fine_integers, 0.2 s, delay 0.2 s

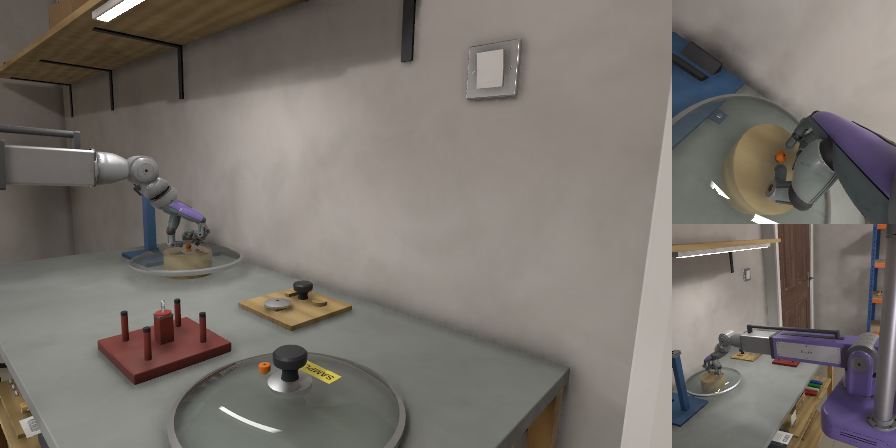R 774 27 68, 0 0 -100, 100 -1 0, 11, tips 18 27 104, 17 71 106, 6 36 86, -9 30 76, -18 32 67. Base. Camera 381 -1052 309, 63 76 -15, 78 -63 2
77391,2707,6829,-22266,-22095,-21,1141,1757,2720,10405,1693,7125,10602,641,3596,8586,-865,2993,7555,-1766,3177,6655,0,0,0

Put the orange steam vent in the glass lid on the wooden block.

79204,3165,7455,-22270,-22098,-31,1029,1752,2749,10437,1697,6843,10561,669,3653,8676,-878,3095,7745,-1755,3220,7038,-2,-5,0
